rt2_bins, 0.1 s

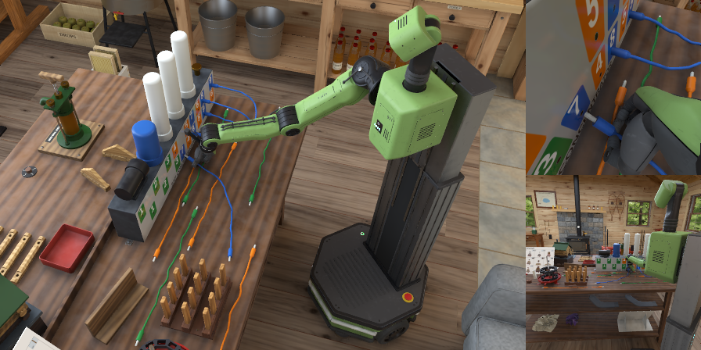R 612 -443 809, 55 9 -83, -58 -67 -46, 0, tips 18 37 106, 20 54 108, 6 45 62, -10 44 56. Base. Camera 956 879 2345, -28 -58 -76, -90 43 0

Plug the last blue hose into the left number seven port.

0 130 126 128 129 128 128 255 128 128 128 128 128 128 128 128 128 128 128 128 128 128 128
